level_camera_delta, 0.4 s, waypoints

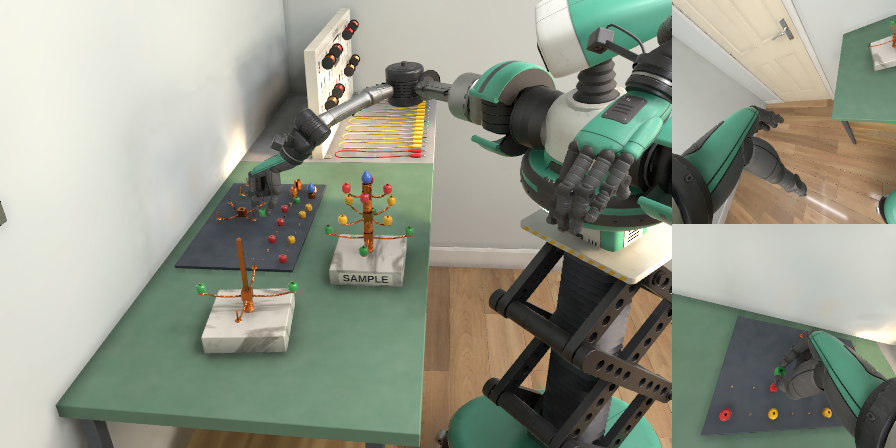R -199 617 1242, -13 97 -22, -88 -1 48, 4, tips 15 34 124, 15 61 125, 7 44 66, -10 41 58, -21 40 53. L 291 350 673, 0 100 0, 86 0 51, 96, tips 15 12 123, 21 -106 124, 4 -106 125, -13 -107 122, -28 -104 102. Base. Camera 1537, -3 47 88, 100 6 0

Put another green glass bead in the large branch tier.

R505480400500499500496t501510497i501490497m500501498r500500500l500500499 L500500500500500500500 B500500500
